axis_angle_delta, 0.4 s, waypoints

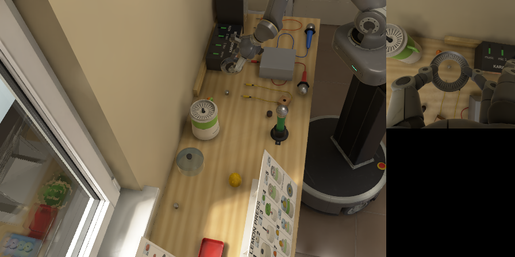R 510 -296 237, 49 -30 -82, -50 -87 2, 59, tips 0 -42 175, 30 123 159, 0 40 178, -30 125 157. Base. Camera 998 915 1595, -11 -56 -82, -93 34 -11

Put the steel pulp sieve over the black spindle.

position: 8.3 5.6 -0.7; rotation: 0.00 0.01 1.00 8.8; gripper: 11.5; thumb: 0.0 -2.2 0.1; index: 0.0 0.2 -0.2; middle: 0.0 3.5 -0.2; ring: 0.0 0.0 0.0
base: 0.0 0.0 0.0
